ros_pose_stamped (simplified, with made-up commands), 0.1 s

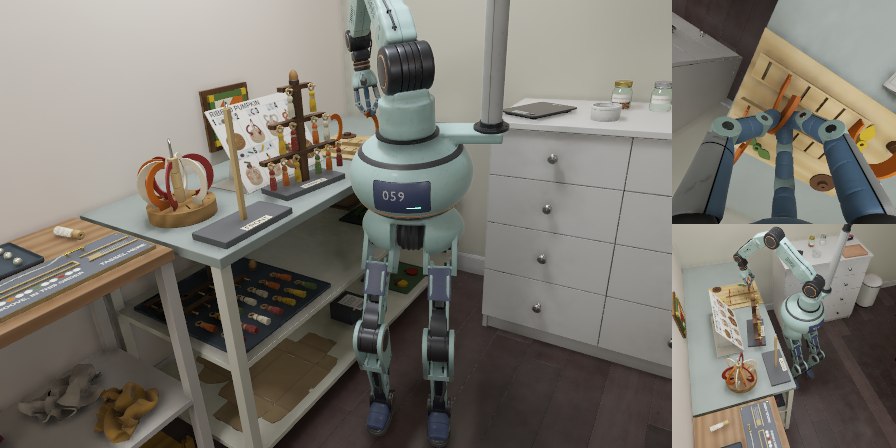R -515 -210 928, 5 13 -99, -30 -94 -14, 0, tips 0 -12 146, 6 3 146, -4 3 146. Base. Camera 1241 202 1283, -87 -28 -40, -28 96 -7
pose: {position: {x: -0.5154, y: -0.2100, z: 0.9277}, orientation: {x: -0.986, y: 0.151, z: -0.012, w: 0.069}}
gripper: {position: 0.0002}
thumb: {thumb_x: 0.0000, thumb_y: -0.0120, thumb_z: 0.1462}
index: {index_x: 0.0058, index_y: 0.0034, index_z: 0.1458}
middle: {middle_x: -0.0045, middle_y: 0.0033, middle_z: 0.1463}
base: {forward: 0.0000, left: 0.0000, turn_left: 0.000}

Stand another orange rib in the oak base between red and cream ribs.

pose: {position: {x: -0.5154, y: -0.2100, z: 0.9377}, orientation: {x: -0.986, y: 0.151, z: -0.013, w: 0.070}}
gripper: {position: 0.0108}
thumb: {thumb_x: 0.0000, thumb_y: 0.0042, thumb_z: 0.1369}
index: {index_x: -0.0142, index_y: -0.0080, index_z: 0.1310}
middle: {middle_x: 0.0168, middle_y: -0.0092, middle_z: 0.1304}
base: {forward: -0.0001, left: 0.0000, turn_left: 0.000}
